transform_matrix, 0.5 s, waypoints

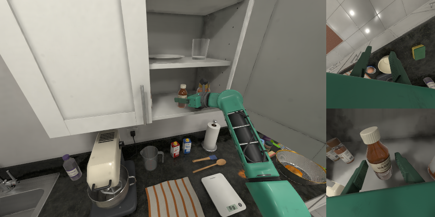R 830 -272 577, 88 40 -25, 42 -91 0, 73. L 330 280 213, 0 0 -100, 74 68 0, 46. Base. Head -15 28. Camera 288 -24 826, 85 -23 -47, -26 -97 0
right matrix: 0.232 0.418 0.879 0.830 0.105 -0.909 0.404 -0.272 0.967 -0.001 -0.254 0.577; gripper: 0.073
left matrix: -0.677 0.736 0.001 0.330 0.736 0.677 0.004 0.280 0.003 0.004 -1.000 0.213; gripper: 0.046
base: 0.000 0.000 0.000
head: -0.264 0.490

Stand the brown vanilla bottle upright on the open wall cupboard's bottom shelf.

right matrix: 0.226 0.439 0.870 0.761 0.101 -0.898 0.427 -0.304 0.969 -0.009 -0.248 0.583
left matrix: -0.677 0.736 0.001 0.330 0.736 0.677 0.005 0.280 0.003 0.004 -1.000 0.213
head: -0.262 0.490
